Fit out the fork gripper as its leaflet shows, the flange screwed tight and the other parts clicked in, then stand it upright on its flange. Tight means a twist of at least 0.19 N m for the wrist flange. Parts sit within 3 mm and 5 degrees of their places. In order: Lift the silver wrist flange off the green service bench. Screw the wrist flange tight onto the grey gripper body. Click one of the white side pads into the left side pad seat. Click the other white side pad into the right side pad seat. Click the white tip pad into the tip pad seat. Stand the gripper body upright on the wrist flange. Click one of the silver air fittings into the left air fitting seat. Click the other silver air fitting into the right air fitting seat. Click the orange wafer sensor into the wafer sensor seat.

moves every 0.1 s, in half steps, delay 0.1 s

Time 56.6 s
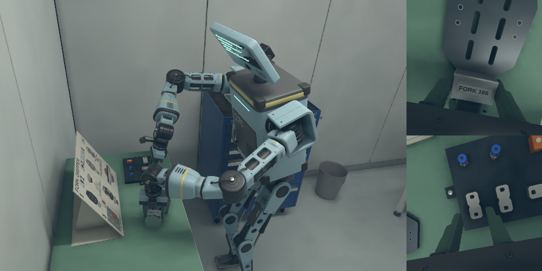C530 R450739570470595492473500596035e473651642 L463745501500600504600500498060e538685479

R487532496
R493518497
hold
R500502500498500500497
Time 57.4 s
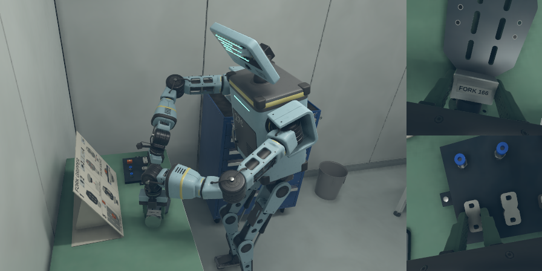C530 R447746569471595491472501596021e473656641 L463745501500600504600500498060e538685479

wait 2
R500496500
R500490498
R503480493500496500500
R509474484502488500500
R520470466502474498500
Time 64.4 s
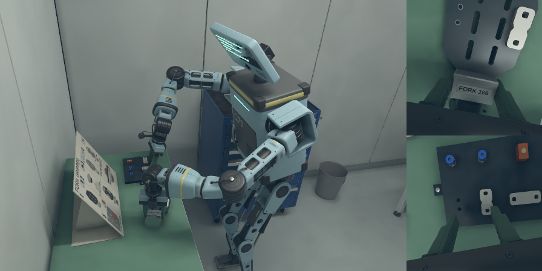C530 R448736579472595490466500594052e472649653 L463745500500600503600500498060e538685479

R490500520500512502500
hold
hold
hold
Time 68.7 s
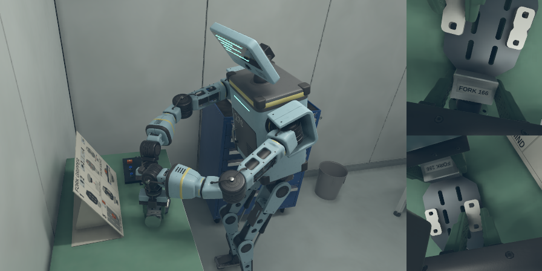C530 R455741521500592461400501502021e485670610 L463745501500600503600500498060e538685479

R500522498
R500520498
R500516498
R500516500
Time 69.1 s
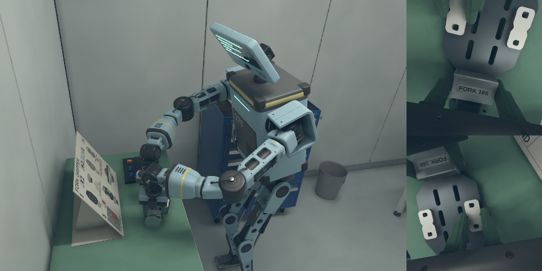C530 R455745520499592462400500501021e486672609 L463745501500600503600500498060e538685479

R500518500
R500522500
R500524500
R500524500
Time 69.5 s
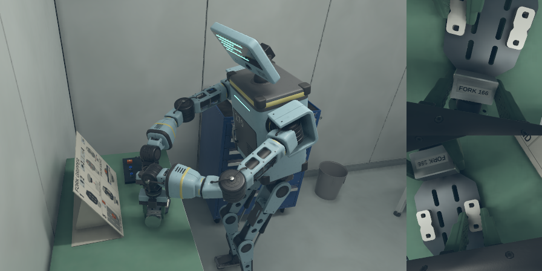C530 R455746520499592461400500501021e487673608 L463745500500600503600500498060e538684480

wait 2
R500520500
R500516500
R500508500
R500500500
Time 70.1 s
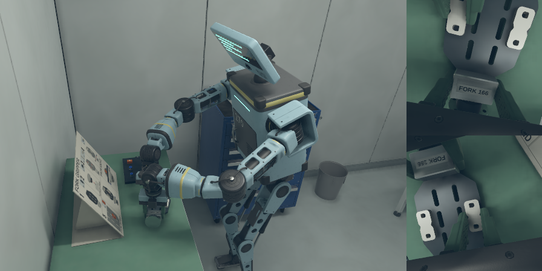C530 R455746520500592461400500501021e487673608 L463745500500600503600500498060e538685480

R500496502
R500492502
hold
R500492500
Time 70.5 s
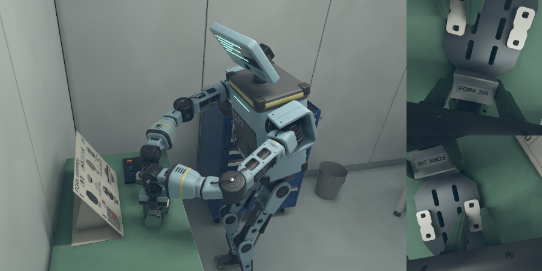C530 R455745520499592462400500502021e486673609 L463745501500600503600500498060e538685479

hold
hold
R500500500500500500500
hold
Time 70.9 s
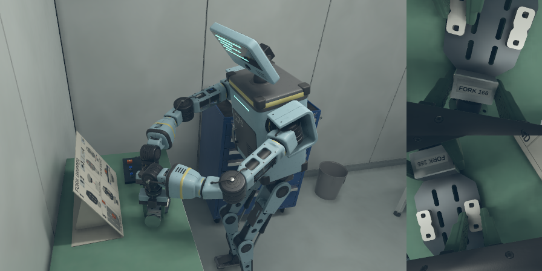C530 R455745520499592462400499502021e487673609 L463744501500600504600501498060e538685479

hold
hold
R500498502500500500512
hold
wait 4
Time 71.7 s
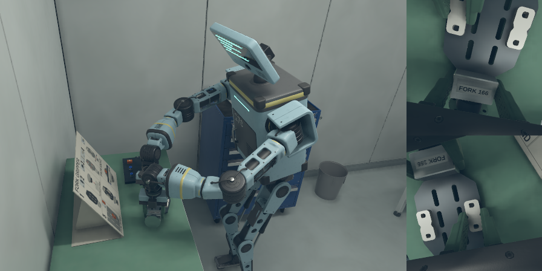C530 R455745520499592462400500502021e487673608 L463745501500600503600500498060e538685479

hold
hold
hold
R501494504
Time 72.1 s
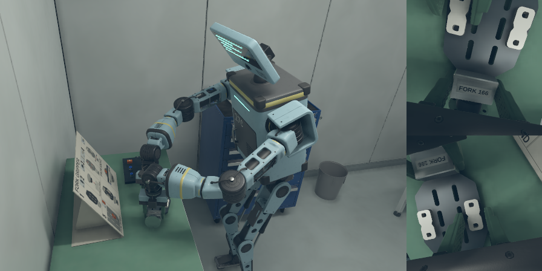C530 R455745520499592462400499502033e487673608 L463745500500600503600500498060e538685479

R502482508500500500503
R498472523500506498500
R495470540502512498507
R488472563506524497500
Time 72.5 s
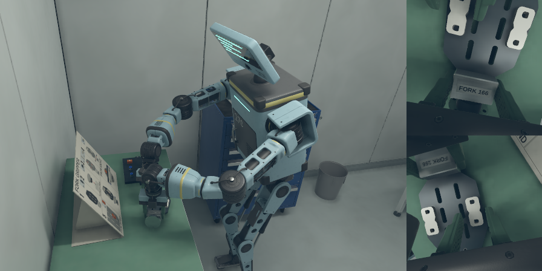C530 R454741524498592462400500505042e482669616 L463745500500600503600500498060e538685479

R485476582507534495508e461456575
R483484601509546494500
R481494614509554494509
R478500618509556496500
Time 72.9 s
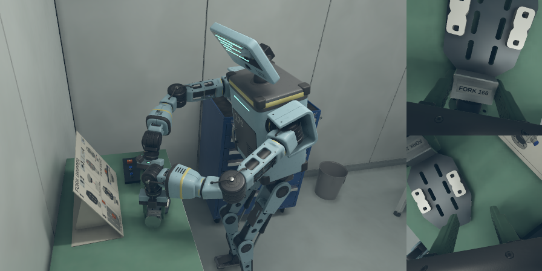C530 R451736542491595468406502533057e474660633 L463745500500600503600500498060e538685479

R476500621507558497509e484468587
R478498618506558497500e490468583
R478500620504560499508e495474582
R478500618504558501500e501482581
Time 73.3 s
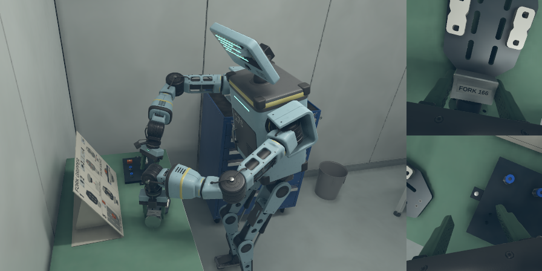C530 R447736565483596477424502565068e472655648 L463745500500600503600500498060e538685479

R478500616502558502506e505486580
R481498603501552504500e510490571
R484500589501544504500e510494561
R488498563500532502500e508494543
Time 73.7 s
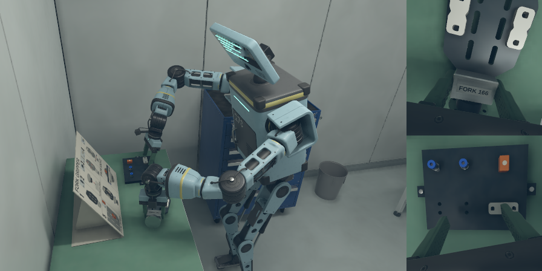C530 R443736592473595488461500592082e474651668 L463745500500600503600500498060e538685479

R494502542500520502500
R494498520500510502500
R499502506500504500503
R500500500500500500500
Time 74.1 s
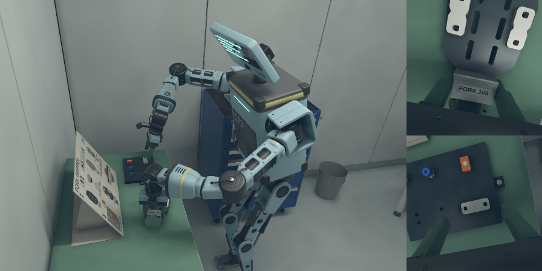C530 R441736600470595492474500597082e475651672 L463745501500600503600500498060e538685479

hold
R500500500
hold
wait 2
R496512499500500500491
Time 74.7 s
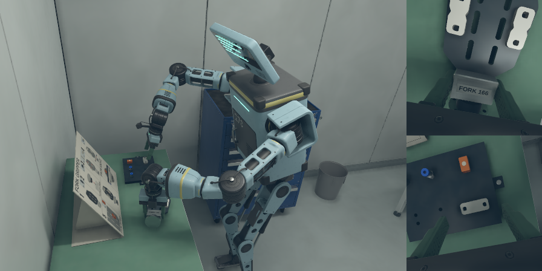C530 R441736600470595492474500597085e475651672 L463745501500600503600500498060e538685479

R491526498500498500482
R487538498
R485542497500498500500
R489532498
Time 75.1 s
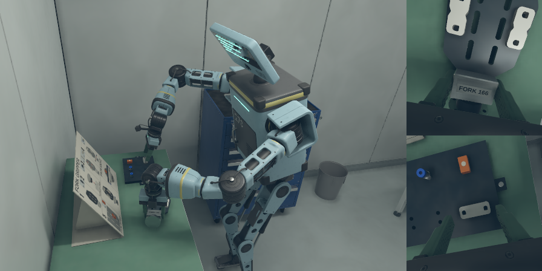C530 R439742599470595492473500596067e474656670 L463745501500600503600500498060e538685479

R496520499
R498508498
R500502500500500500497
R500500500500500500497
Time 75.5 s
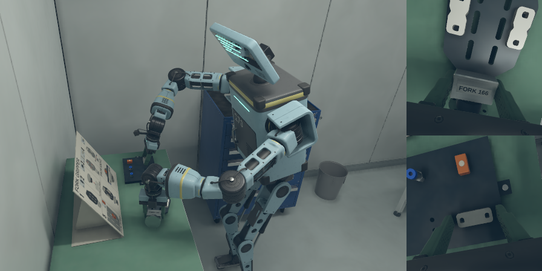C530 R438746599470595492472500596066e474657669 L463745501500600503600500498060e538685479

R500500500500500500460
R500500500500500500460
R500500500500500500460
R500500500500500500490
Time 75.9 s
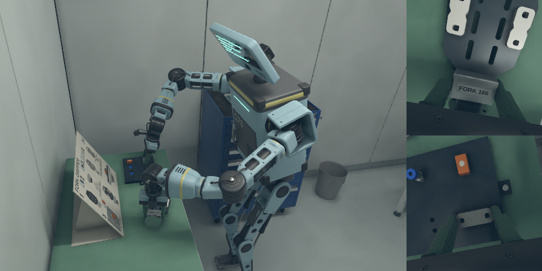C530 R438746599471595492472500596053e474657669 L463745501500600503600500498060e538685479

R500500500500500500490
R500500500500500500490
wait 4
R500496500
R500490500
R503480493500496500500e500484498
R507474482500490500500e498480492
R517472462502480498500e497482482
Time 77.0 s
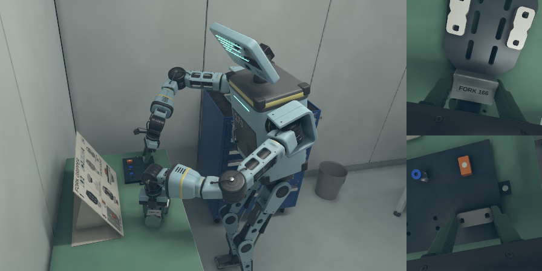C530 R438742597471595491469500595053e474655668 L463745501500600503600500498060e538685479

R527474442501468496500e494486469
R537482416501452496500e493492452
R544488398499440496500e492500438
R548496389497436496500e495508432
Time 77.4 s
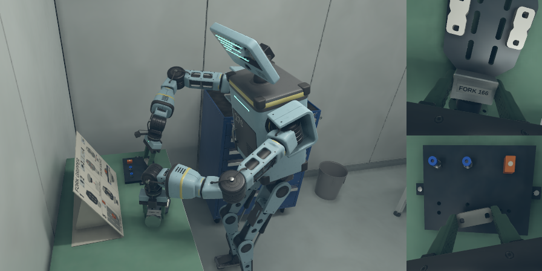C530 R446738580478596483440500580053e473653658 L463745501500600503600500498060e538685479

R549496385496434499500e499514429
R549496385494432501500e502516426
R551498386492432502500e506520426
R548502391491438504500e509526431
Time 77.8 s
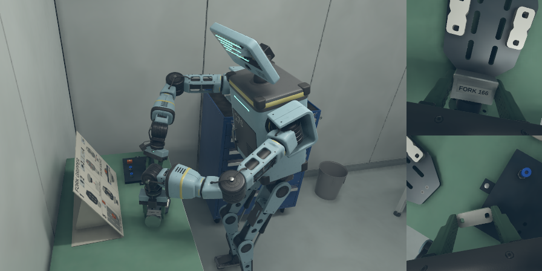C530 R456738556490595471409503541053e473657642 L463745501500600503600500498060e538685479

R544504400489444506500e512528435
R536508420489454506500e512528447
R524510443493466505500e511524461
R514512467494480503500e508518476
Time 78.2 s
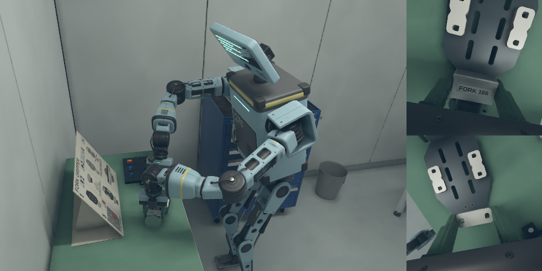C530 R464739538498593463400500507053e475662630 L463745501500600503600500498060e538685479

R508512486
R502506498498498500500
R500504502500498500500
hold
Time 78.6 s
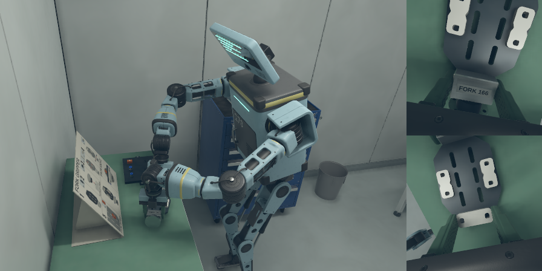C530 R465741536499592461400500503053e476664629 L463745500500600503600500498060e538685479

R500500500
hold
R500506500
R500514500500498500500
R502520500
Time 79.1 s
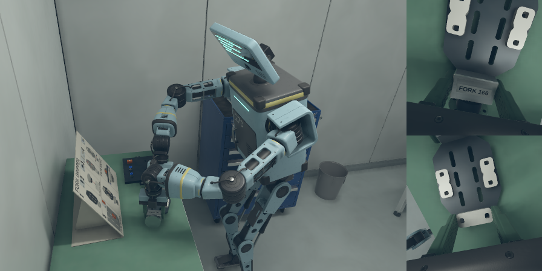C530 R465742536499592462400500502053e476664629 L463745500500600503600500498060e538685479

R502520498500498498500
R500520498
R500518498
R500516498
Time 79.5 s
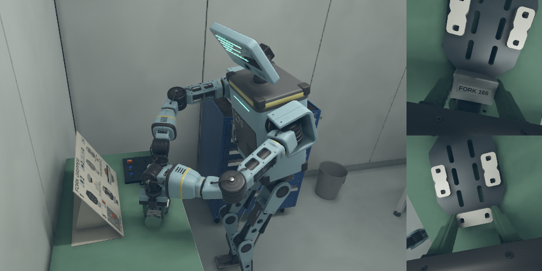C530 R465747535501592461400501501053e477668628 L463745500500600503600500498060e538685479

R500516500
R500520500
R500524500502500500500
hold
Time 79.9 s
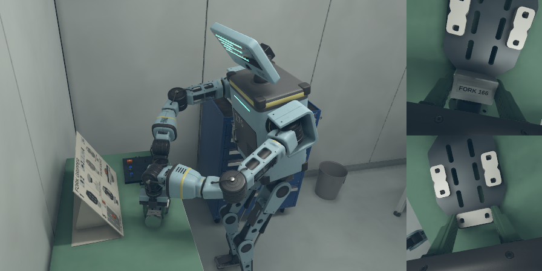C530 R465747535500592461400500501053e477669628 L463745500499600503600501498060e538685479

hold
R500514500
R500508500
R500500500
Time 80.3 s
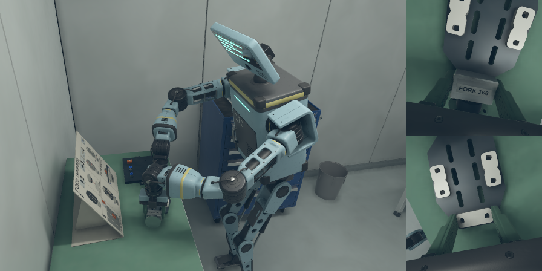C530 R465747535500592462400500501053e477669627 L464745500499600503600501498060e538685479

R500494502
hold
hold
R498494500
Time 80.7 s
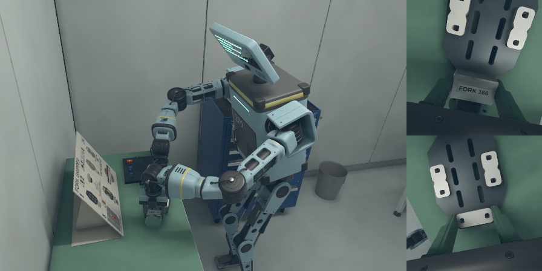C530 R465747535500592462400501501053e477669628 L463745501500600503600500498060e538685479

hold
R500496500500500500512 L500502498500502498510
hold
hold
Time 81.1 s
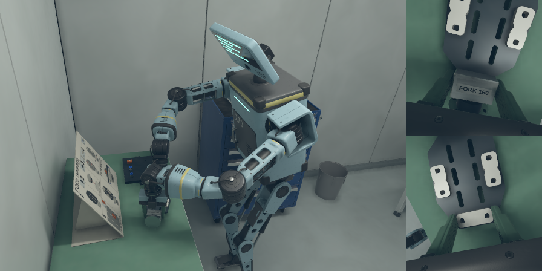C530 R465746535500593462400501501061e477668627 L463745500501600504600499498069e538685480

L502502500498500500500
R500500502 L500502500
R501492504
R498482509500502500500e496480509
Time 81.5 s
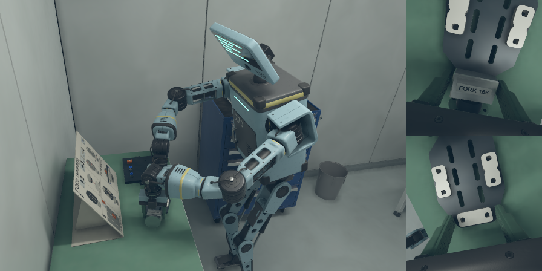C530 R465746536500593462400501501065e477668628 L463745500501600503600499497070e538685480

R487474519502512500500
R477468529504524499495
R463472542507542497500 L502502500496500501500
R448474549509558496494 L500500500490500500500
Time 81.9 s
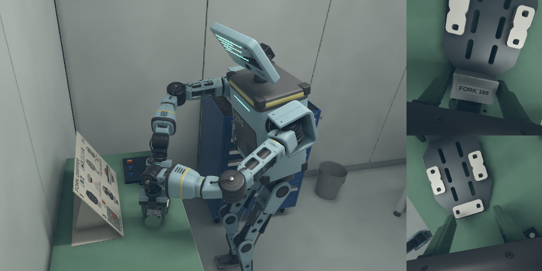C530 R461740540496593464401501514060e475663631 L463745500501600503600499497070e538685480

R433480556508574498500e494464520 L500500498480500500500
R425488557506582501495e495468515 L499502496467502500500
R424490559503586504500 L501502496455502500500
R428492559499584506497 L501502496447500500500
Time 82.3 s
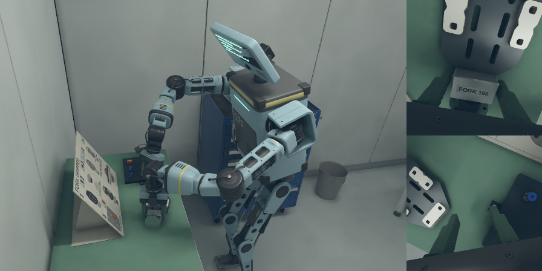C530 R447736553480595476423500564049e474656636 L464745500500599484600499497070e536684481

R433490552498576509500 L499496494443500501500
R445494543496562509500e500492502 L501496496443500501500
R463496530495544507500e500492502 L501496496449500502500
R475494517497528505500 L499496496458500502500
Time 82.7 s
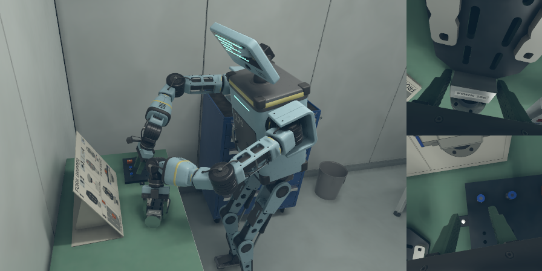C530 R434734563465593488465499594046e473654638 L464745499499584446600499498070e530684489

R489502508498514502500 L502500498469500500500
R496500503 L500498500480500500460
R500500500500500500500 L500496500490500500460
L500500500498500500460
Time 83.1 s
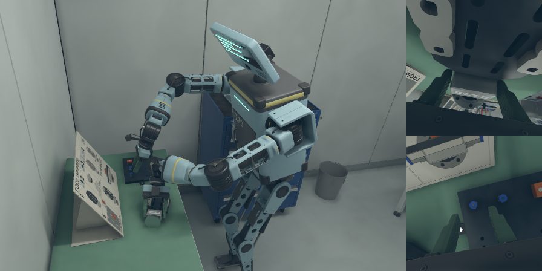C530 R431734565462592490474500597046e473653638 L464745498499571430600499498061e527684496

L500500500500500500490
L500500500500500500490
R500500500 L500500500500502500490
hold
hold
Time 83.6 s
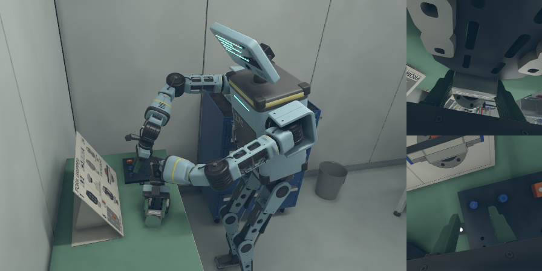C530 R432734565462592490474500597046e473653638 L464745498499571430600499498060e527684496

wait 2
L500494500
L500486500500500500500
L500472502501498504500
L499462506504494511500
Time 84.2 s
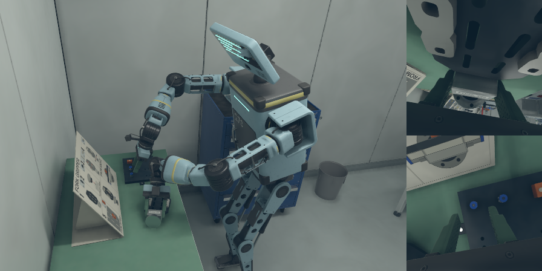C530 R432734565462592490474500597046e473653638 L464744498499571429600499497060e527684496

L498462513508490523500
L496468519510486533500
L494480523515480546500
L495492529521474555500
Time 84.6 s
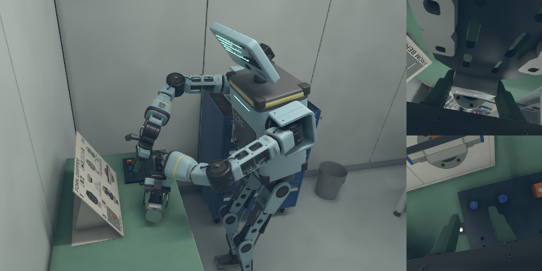C530 R432734565462592490474500597046e473653638 L463736501490574433598519507060e529683490

L496496531525472558500
L494494532527472558500e528522476
L494496532531472555500e528522478
L496498533535472554500e531528482
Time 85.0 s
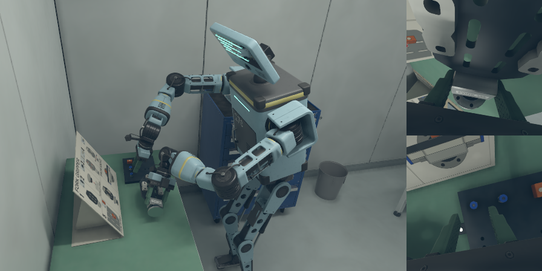C530 R432734565462592490474500597046e473653638 L462735507474577442581551530060e534687487

L496496533539470554500
L496494531540470549500
L494494534542470547500
L494494534546470546500
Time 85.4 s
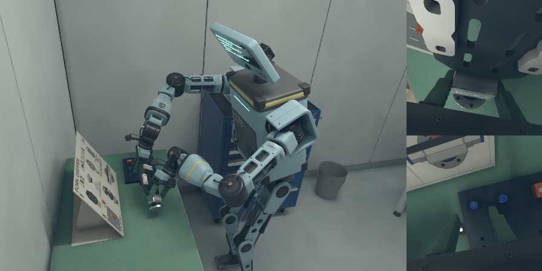C530 R432734565462592490474500597046e473653638 L461735513455578456548563562060e541694483

L496494533549472544500
L498492533551472541500
L498492533552472539500e539538501
L497494535552474537500e539536503
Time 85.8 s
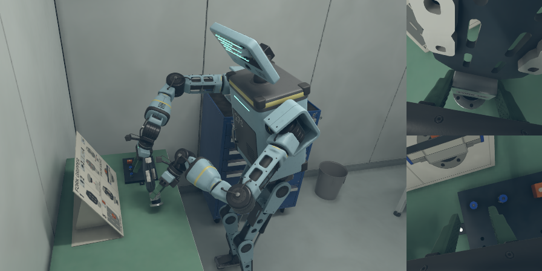C530 R432734565462592490474500597046e473653638 L460734521437573473509540591060e551705483

L498500531548478529500
L499506527543484522500
L499516518532488516500
L500520512518492511500
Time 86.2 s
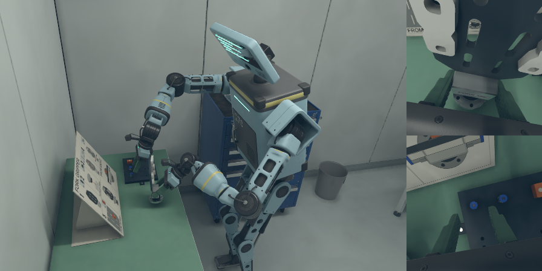C530 R431734565462592490474500597046e473653638 L459734526428568486490509599060e557710484

L501520506507496507500
L503518504
L502512502
hold
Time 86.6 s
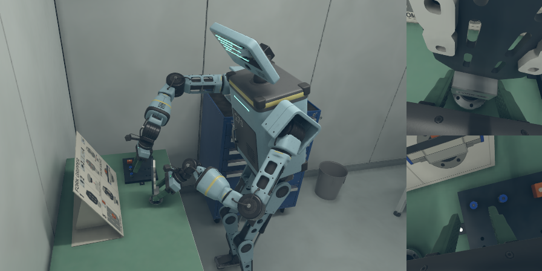C530 R431734565462592490474500597046e473653638 L459739528425565489486500599060e561714486

L500502500
hold
hold
L500498500500500500500
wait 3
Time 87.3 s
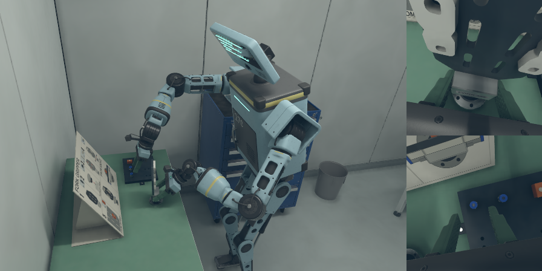C530 R432734565462592490474500597046e473653638 L459740528424565490486499599060e561714486

L502498500500500500500
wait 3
L500500500500500500511
hold
hold
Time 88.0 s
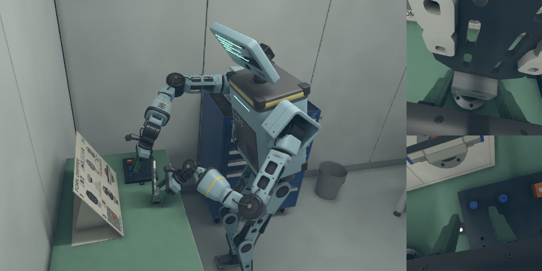C530 R432734565462592490474500597046e473653638 L459739528424564490486499599071e561714486

hold
L500500500500500500503
hold
L500500500500500500503
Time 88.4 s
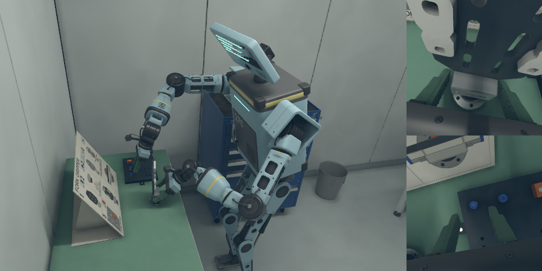C530 R432734565462592490474500597046e473653638 L459739528424565490486499599074e561714486

hold
L502498502
L509492502
L519484502502496498500
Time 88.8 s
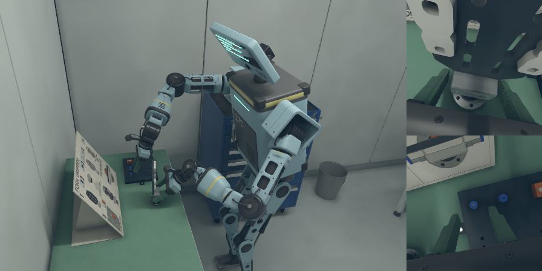C530 R432734565462592490474500597046e473653638 L460739528424565490486499599077e562714486

L529462505513488493500
L536440505525478491494
L536418505539464489500
L534404508550450482490e459498530
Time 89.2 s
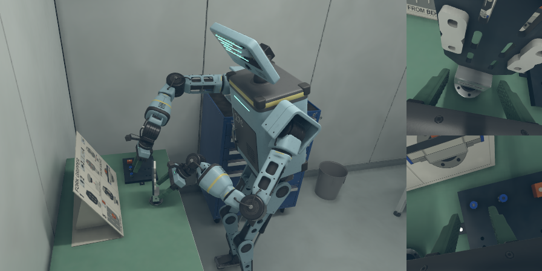C530 R432734565462592490474500597046e473653638 L465732529428568490477491597076e562715486

L532394506555440479500e436492547
R500502500500500500490 L527398505553436478496e426488559
R498506500 L517420505541444480500e430480550
R496510499 L507440503530454484500e440442493
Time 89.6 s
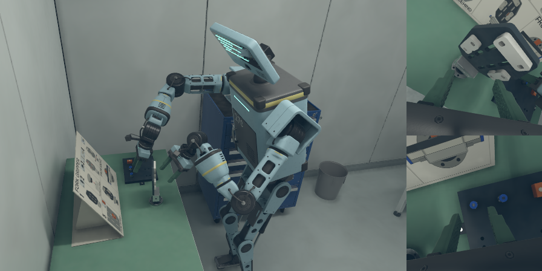C530 R432734565462592490474500597036e473653638 L473711530443582492439464570062e551714495

R496514499500498500500 L504450499526458485500e448408443
R493518495500498500492 L499450494527454481500e449386435
R489530496 L484452493531444472500e444378454
R485534497 L470452494530438468497e445384478
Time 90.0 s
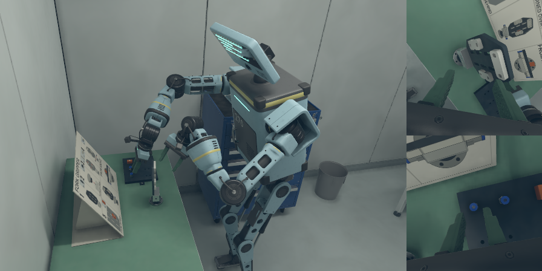C530 R431737564462592490473500596028e474655637 L474699530456590493416462538062e539697488

R485534499 L462464493525442469500e451406501
R489526498500498500497 L464476495517452474500e464432513
R493518497 L475486495511468482500e476456513
R495508497500500500475 L485490497506482491500e487474507
